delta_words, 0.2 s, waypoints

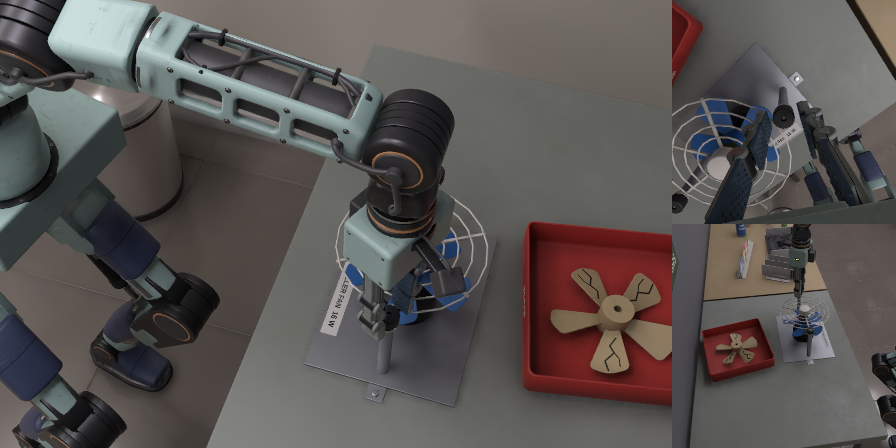R 62 868 501, -1 100 -1, -69 -1 -72, 35. Base. Camera 1018, 0 82 58, 100 0 0

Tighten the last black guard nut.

R right 0 ccw 11 B500500500
